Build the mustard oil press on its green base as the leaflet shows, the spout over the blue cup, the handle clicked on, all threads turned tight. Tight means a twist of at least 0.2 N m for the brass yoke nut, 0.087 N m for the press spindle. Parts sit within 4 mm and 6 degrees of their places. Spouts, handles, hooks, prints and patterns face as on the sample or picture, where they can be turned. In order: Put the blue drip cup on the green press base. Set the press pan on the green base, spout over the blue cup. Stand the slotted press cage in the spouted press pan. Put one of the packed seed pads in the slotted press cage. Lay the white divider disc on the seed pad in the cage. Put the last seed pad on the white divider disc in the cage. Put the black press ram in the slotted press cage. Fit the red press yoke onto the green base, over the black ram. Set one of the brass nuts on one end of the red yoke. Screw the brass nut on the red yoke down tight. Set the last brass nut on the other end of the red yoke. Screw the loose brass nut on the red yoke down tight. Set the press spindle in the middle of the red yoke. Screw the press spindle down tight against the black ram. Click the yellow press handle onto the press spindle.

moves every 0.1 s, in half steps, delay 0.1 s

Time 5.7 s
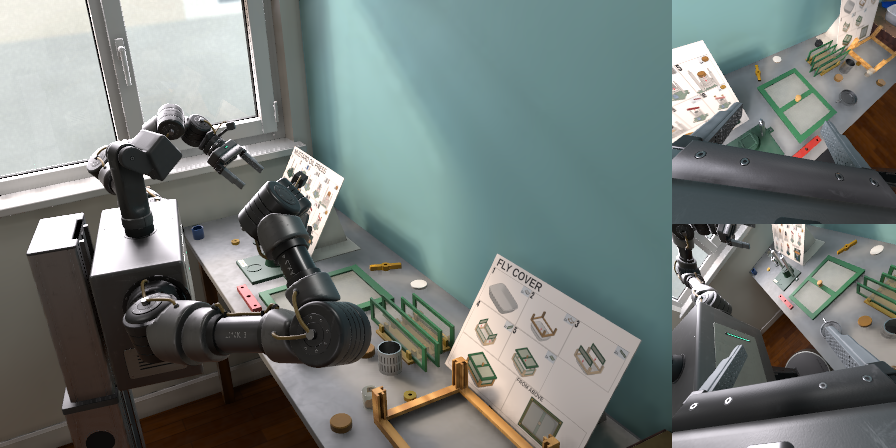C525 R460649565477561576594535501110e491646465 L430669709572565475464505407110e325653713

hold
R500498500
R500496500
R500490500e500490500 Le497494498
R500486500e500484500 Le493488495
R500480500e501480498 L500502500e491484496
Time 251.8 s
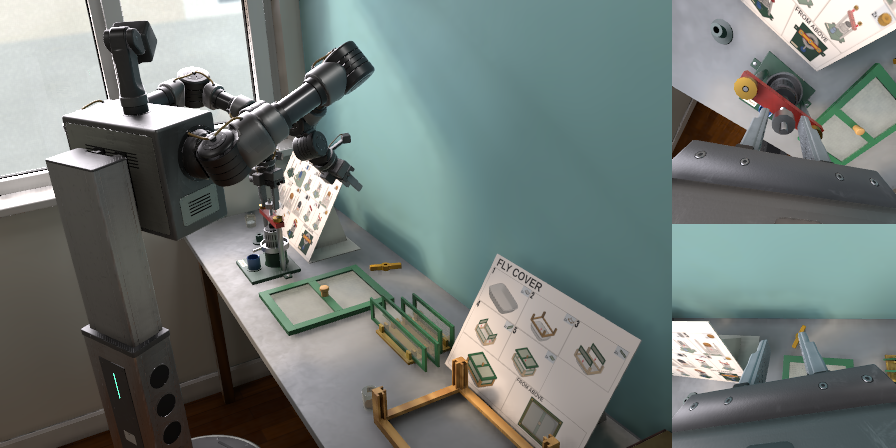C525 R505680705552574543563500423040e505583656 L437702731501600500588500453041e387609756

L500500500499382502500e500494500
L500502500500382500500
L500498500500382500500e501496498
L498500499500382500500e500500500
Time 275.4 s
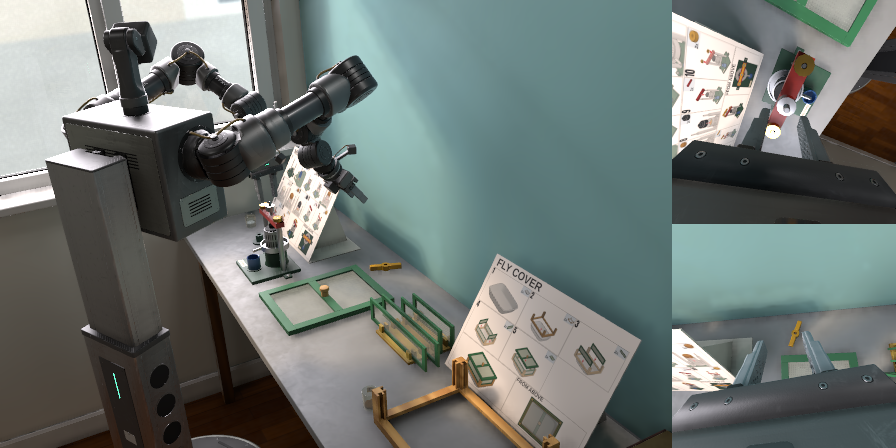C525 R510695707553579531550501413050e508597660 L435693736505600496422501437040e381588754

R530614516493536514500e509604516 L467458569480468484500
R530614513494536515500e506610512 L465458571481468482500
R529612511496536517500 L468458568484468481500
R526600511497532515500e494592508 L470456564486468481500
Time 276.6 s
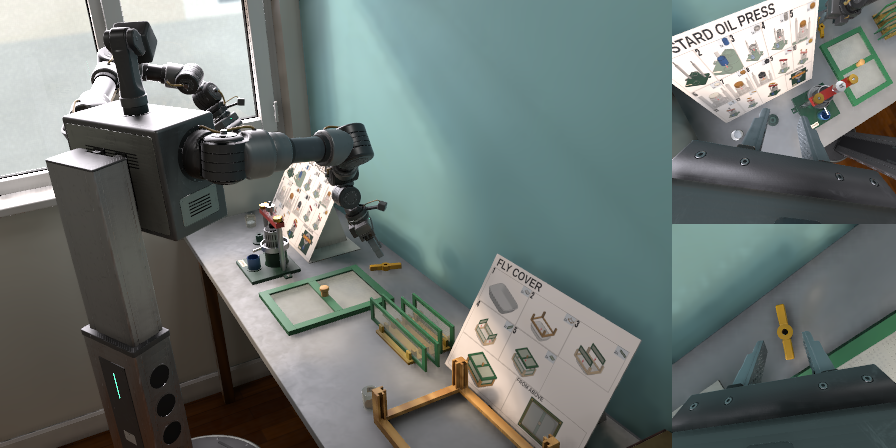C525 R521739712542591502504500400050e504636666 L416667779554583488479500402040e319592774

R500500500 L470456574497470476500
L475464561499474480500
L482474544499480484500
L491486523
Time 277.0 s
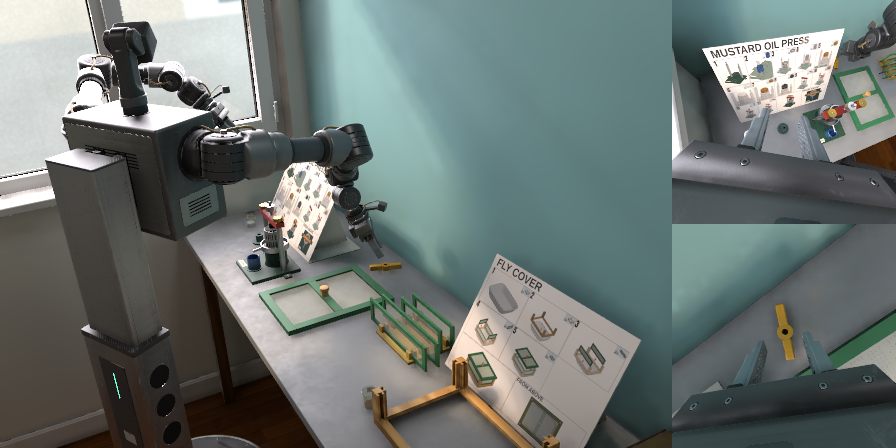C525 R521739712542591502503500400050e504636666 L411660791566575498497500400040e306596772

hold
hold
hold
L498500499
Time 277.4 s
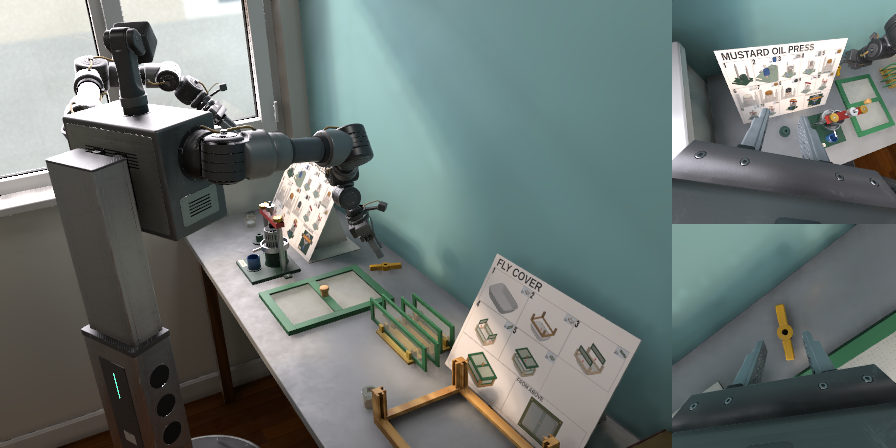C525 R521739712542591502503500400050e504636666 L411659792567574499498500400040e305596772

hold
hold
hold
R510520500
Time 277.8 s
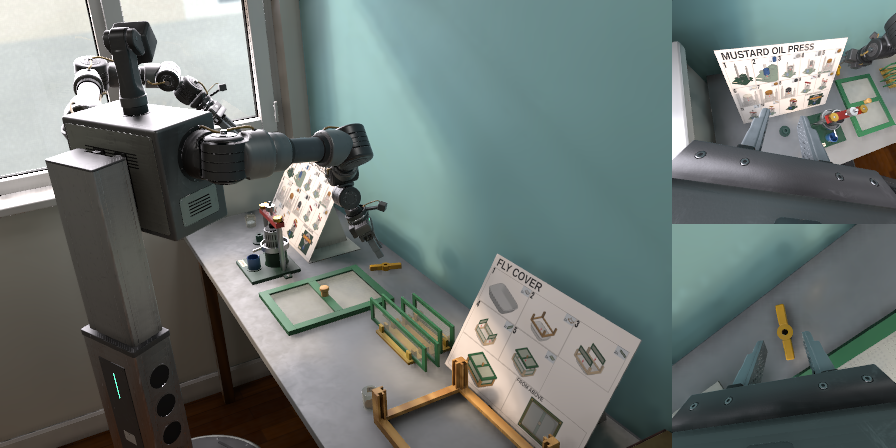C525 R521739712542591502503500400050e504636666 L410659792567574499498500400040e305596772

R520542499
R524558497
R520556499
R511542498
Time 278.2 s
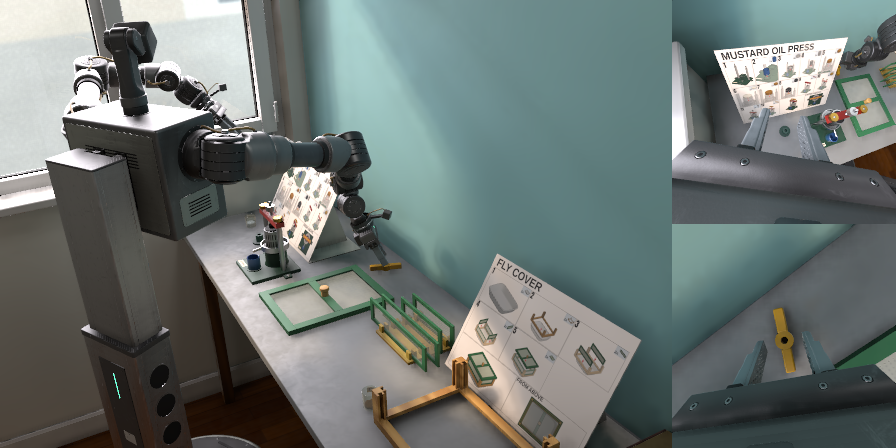C525 R525749712542591502503500400050e502643667 L410659792567574499498500400040e305596772

R504524501
R500508500
hold
hold
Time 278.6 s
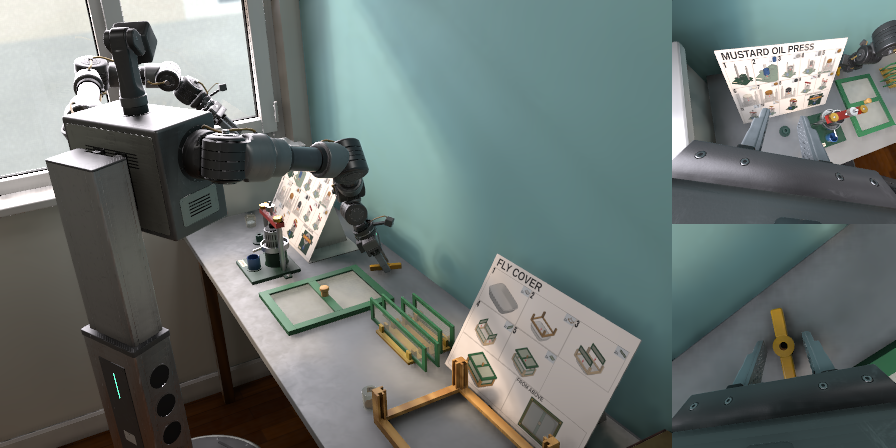C525 R526752712542591502503500400050e501646667 L410659792567574499498500400040e305596772

R500500500500500500460
R500500500500500500460
R500500500500500500460
R500498500500500500472
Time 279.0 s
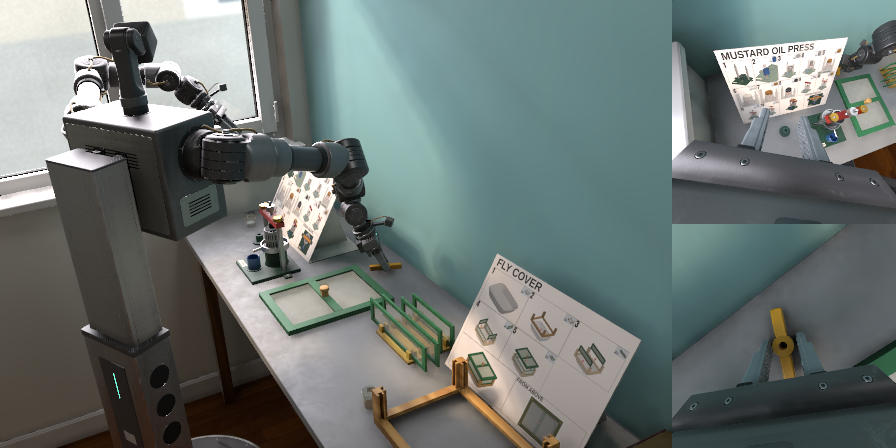C525 R526752712542591502503500400027e501646667 L410659792567574499498500400040e305596772

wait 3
R500500500
hold
hold
R500480500
R498456499500498500500
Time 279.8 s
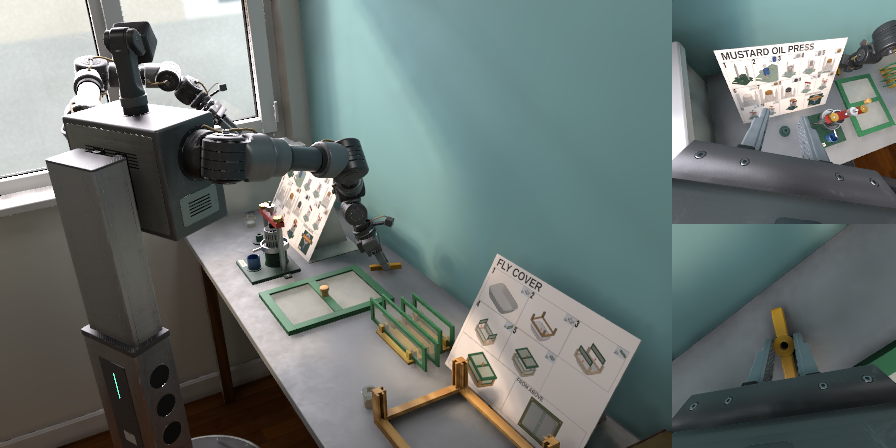C525 R526751712542591502503500400027e501645667 L410659792567574499498500400040e305596772

R488436499500490500500
R473432496500480500500e529436486
R459432496500470500500
R450436495499464502500
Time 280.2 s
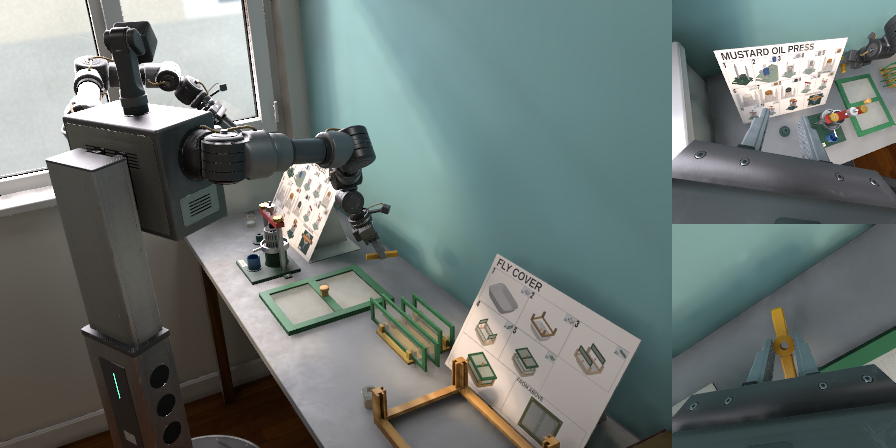C525 R521738712542590507516501401027e507633664 L410659792567574499498500400040e305596772

R447438495497460501500 L500500500
R447438495500458500500
R446440497500460500500
R446440497500460500500
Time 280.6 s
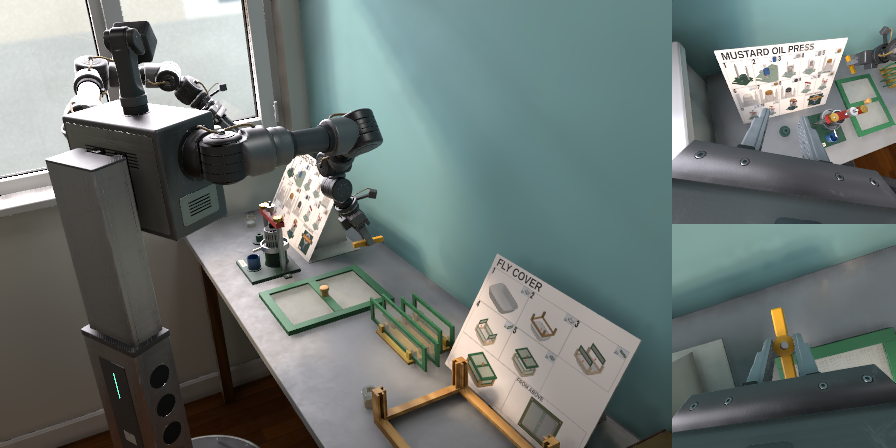C525 R510725711538590518543500410027e511623660 L411659792567574499498500400040e305596772

R444440500500460500500
R444442500500460500500
R443444505499460502500e502450494
R443444509499460502500
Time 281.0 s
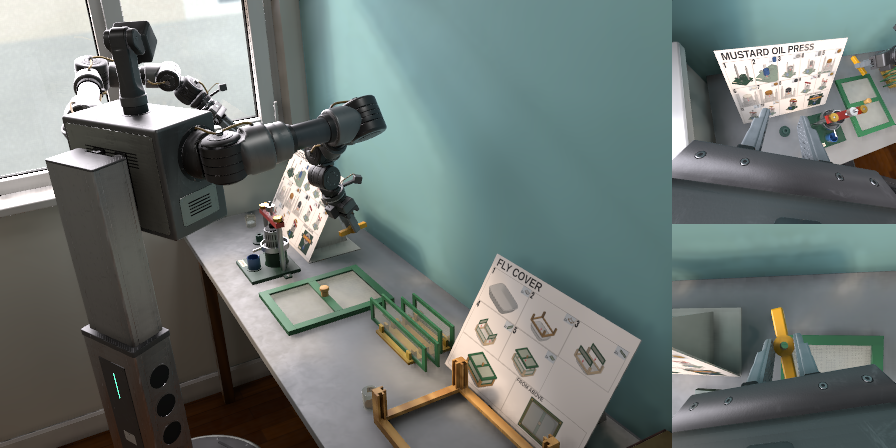C525 R499713711532590528566500425027e513613657 L411659792567574499498500400040e305596772

R440446517500460500500
R438452520500460500500
R434456522500460500500
R429464521500460500500
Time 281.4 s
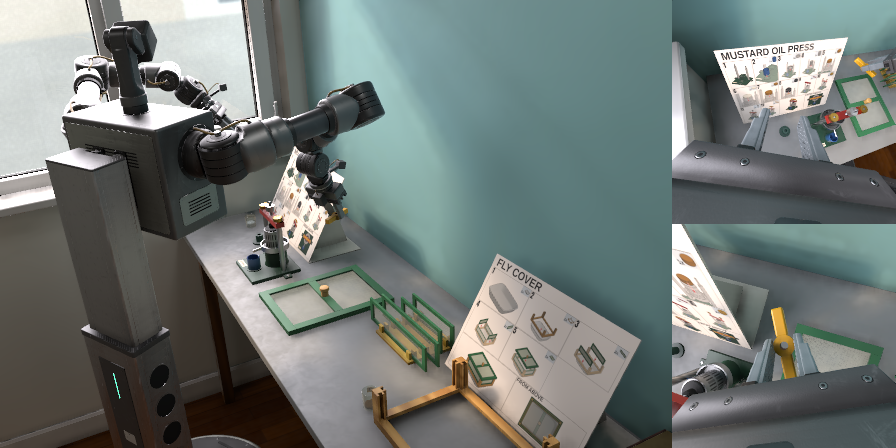C525 R487703715523591536584500446027e511606658 L410659792567574499498500400040e305596772

R425470521500458500500
R423476517499458502500
R421478516499460502500e481482521
R419480515500460500500e477484526
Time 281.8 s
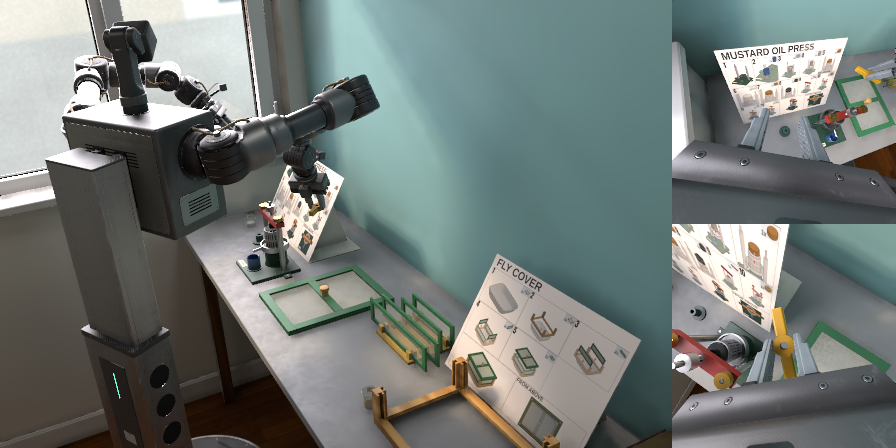C525 R471698719511591541596500473027e508602662 L411659792567574499498500400040e305596772

R419482512500460500500e477488526
R417482511500460500500e476492527
R417484511500460500500e476494527
R417486511502460501500e473494528
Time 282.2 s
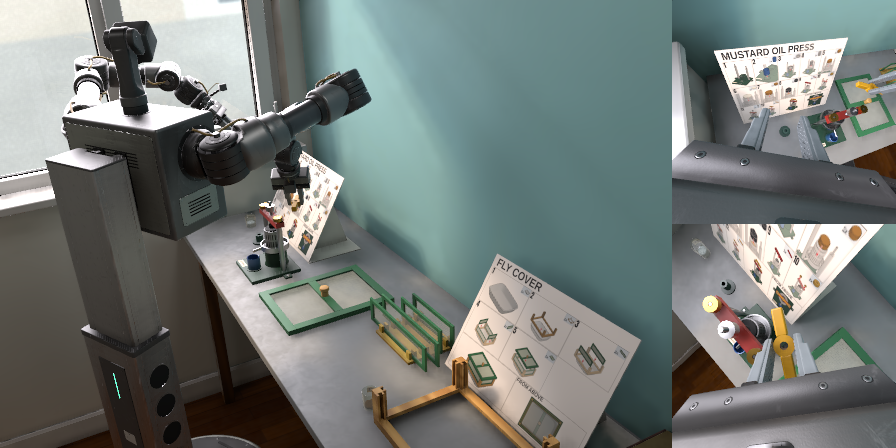C525 R455694721500591542600499500027e503600668 L410659792567574499498500400040e305596772

R416488512502458501500
R419488512500460500500
R425492509499464502500
R435496509499470502500
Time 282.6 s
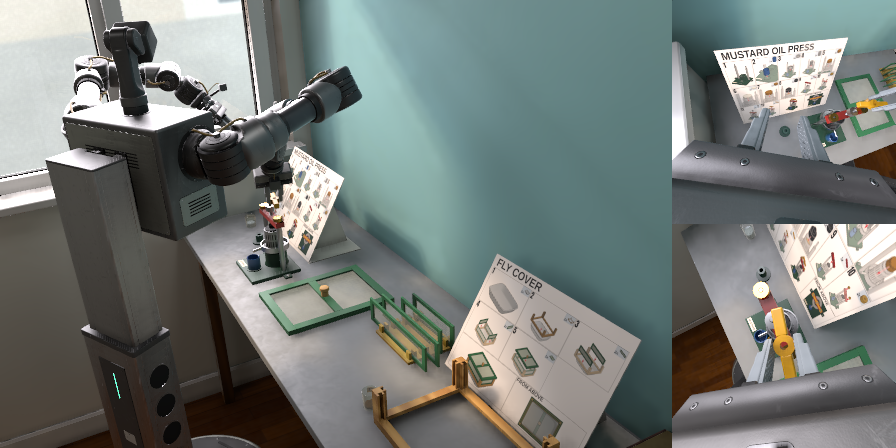C525 R439692723489591541596500527027e497600674 L410659792567574499498500400040e305596772

R449502506500476500500
R463502504500482500500
R474502502500488500500
R484500501502492501500
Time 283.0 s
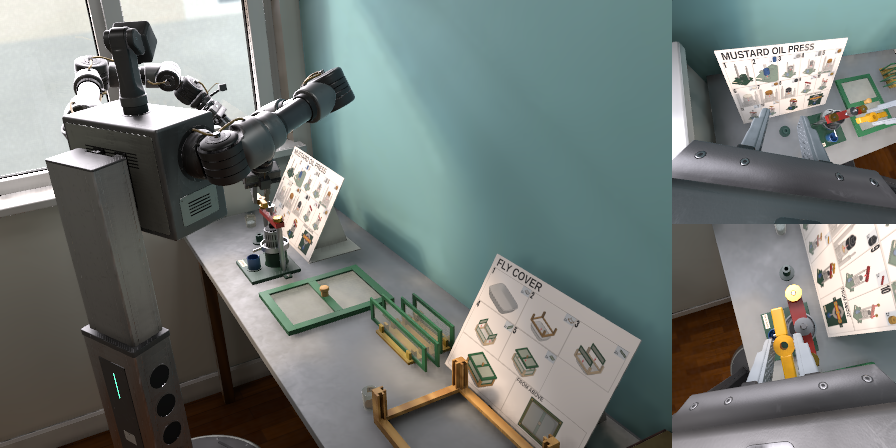C525 R430693724483591538591500540027e493601678 L410659792567574499498500400040e305596772

R492500502502496501500
R497500501500498500500
hold
hold
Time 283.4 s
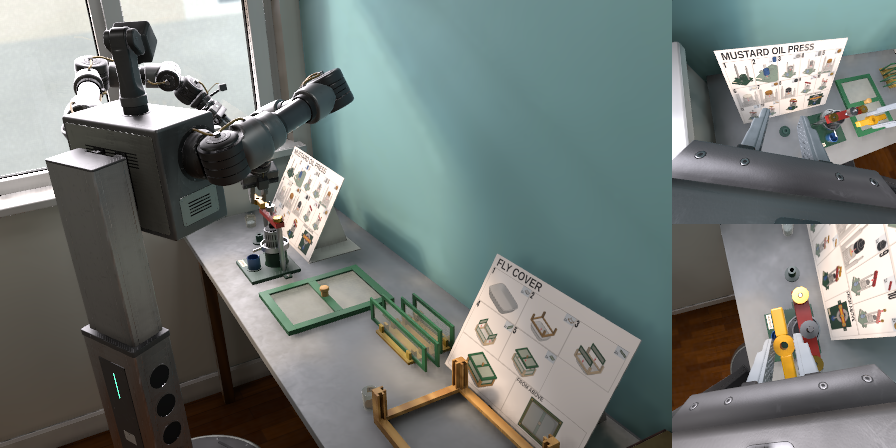C525 R429693725482591538591500542027e493602678 L411659792567574499498500400040e305596772

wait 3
R509500508
R519502518
R531504529
R538504533500498500500
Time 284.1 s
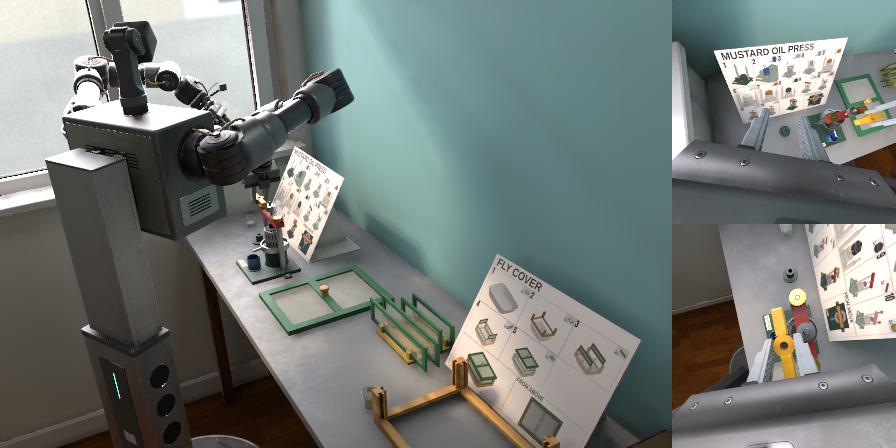C525 R431693727482591538591500542027e494602677 L410659792567574499498500400040e305596772

R531502529
R517502517
R507502507
hold
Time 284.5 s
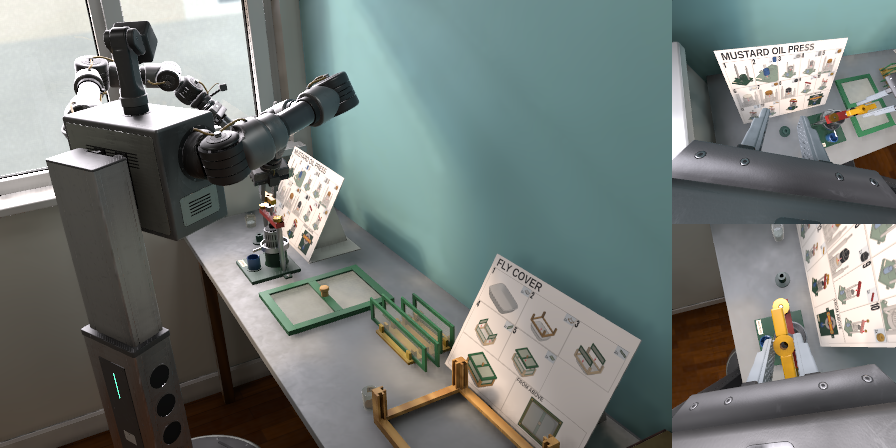C525 R437694732482591538590500543027e496604675 L411659792567574499498500400040e305596772

hold
hold
hold
hold
R498502499e500496500
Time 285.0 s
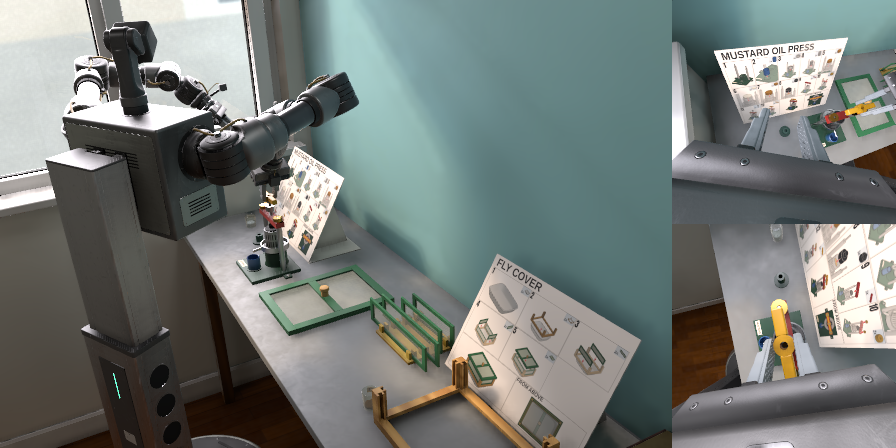C525 R437694732482591538590500543027e496604675 L411659792567574499498500400040e305596772

R498506499e500496500
R500510500
R500512500
R500512500
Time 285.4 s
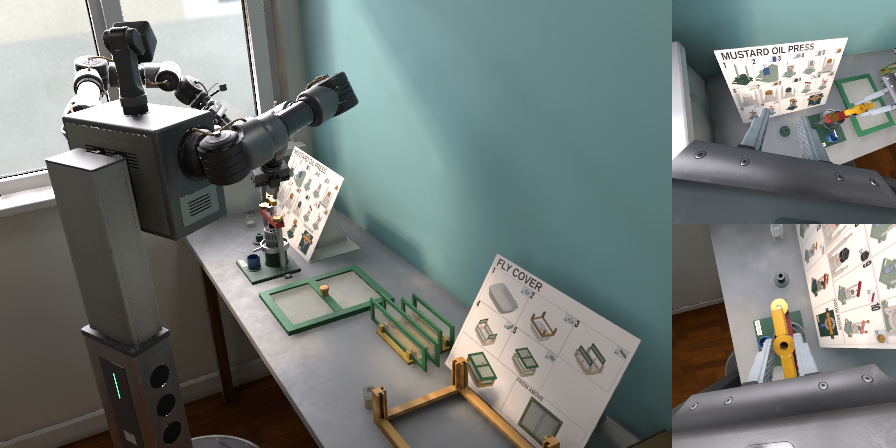C525 R437696732482591538590500543027e496604676 L410659792567574499498500400040e305596772

R500510500
R500510500
R500510500
R500510500
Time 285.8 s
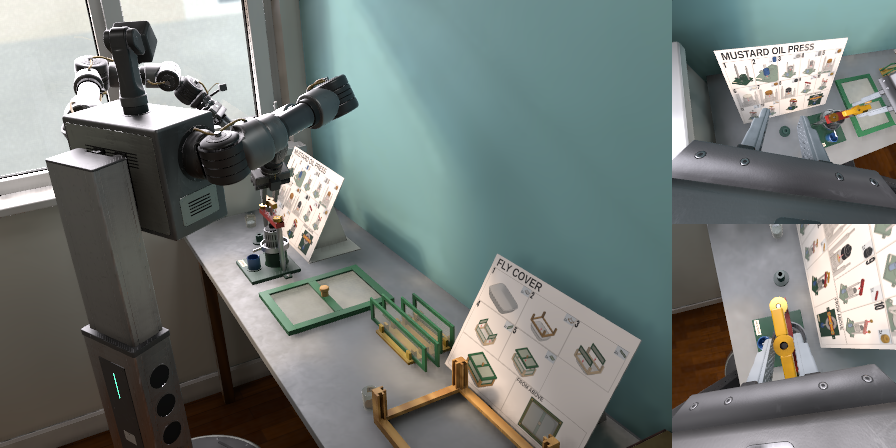C525 R437698732482591538590500543027e496606676 L410659792567574499498500400040e305596772

R500508500
R500500500
hold
hold
